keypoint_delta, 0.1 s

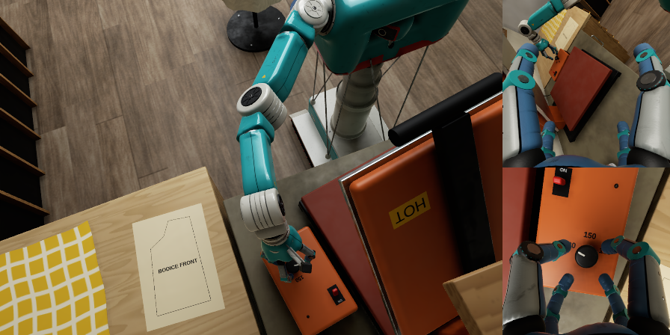R 3 827 114, 23 92 -31, -96 26 7, 51, tips 0 -32 123, 32 0 122, 0 32 122, -32 0 122. L 524 591 507, -82 52 -23, -20 12 97, 126, tips 0 73 123, 73 0 123, 0 -73 123, -73 0 123. Camera 1838, -10 92 39, 99 11 0

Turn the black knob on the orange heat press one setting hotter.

R503514495491504505502499505t500504499i494500499m500494499r506500499 L500500500499500500499499500
